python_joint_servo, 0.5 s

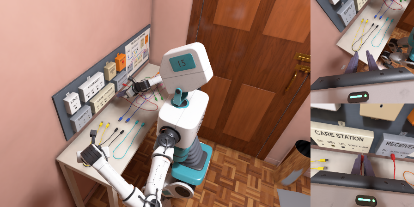R joints 72 38 -68 124 -147 94 72, 554 -129 125, 78 2 -62, 2 -100 0, 12. L joints 99 106 -64 110 -56 95 -35, 328 419 231, 38 -45 -81, -76 -65 0, 31. Torso joints 248. Base. Camera -147 877 1117, 29 -70 -66, -90 -43 6
right.servo_j([1.263, 0.660, -1.187, 2.166, -2.558, 1.638, 1.255])
right.gripper.move(0.012)
left.servo_j([1.733, 1.845, -1.114, 1.916, -0.970, 1.665, -0.602])
left.gripper.move(0.031)
torso.move(0.248)
base.move(0.000, 0.000, 0.000)

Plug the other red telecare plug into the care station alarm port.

right.servo_j([1.263, 0.661, -1.187, 2.168, -2.558, 1.637, 1.255])
right.gripper.move(0.000)
